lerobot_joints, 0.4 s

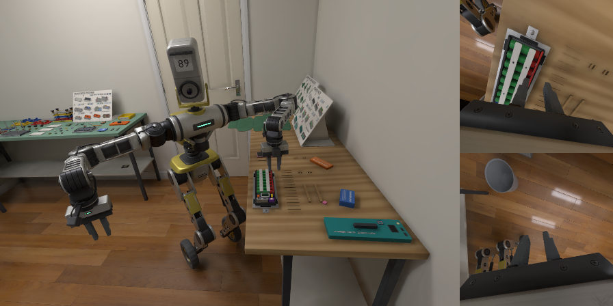R joints 63 88 -51 88 -91 102 10, 362 -539 91, 0 0 -100, -17 -99 0, 27. L joints 101 42 -97 105 -82 88 32, 432 157 77, 0 0 -100, 52 86 0, 30. Torso joints 312. Base. Camera 1044 -454 612, -75 47 -46, 57 82 -9
{"right_j1.pos": 62.7, "right_j2.pos": 87.7, "right_j3.pos": -51.3, "right_j4.pos": 88.3, "right_j5.pos": -91.5, "right_j6.pos": 101.6, "right_j7.pos": 9.9, "right_grip.pos": 24, "left_j1.pos": 101.5, "left_j2.pos": 41.6, "left_j3.pos": -96.8, "left_j4.pos": 104.9, "left_j5.pos": -81.6, "left_j6.pos": 88.4, "left_j7.pos": 31.5, "left_grip.pos": 27, "t1.pos": 311.9, "forward.pos": 0.0, "left.pos": 0.0, "turn_left.pos": 0.0}

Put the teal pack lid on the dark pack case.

{"right_j1.pos": 62.8, "right_j2.pos": 87.7, "right_j3.pos": -51.3, "right_j4.pos": 88.2, "right_j5.pos": -91.5, "right_j6.pos": 101.8, "right_j7.pos": 9.8, "right_grip.pos": 24, "left_j1.pos": 106.1, "left_j2.pos": 57.9, "left_j3.pos": -100.0, "left_j4.pos": 107.0, "left_j5.pos": -80.9, "left_j6.pos": 91.2, "left_j7.pos": 47.7, "left_grip.pos": 27, "t1.pos": 311.2, "forward.pos": 0.1, "left.pos": 0.0, "turn_left.pos": 0.0}
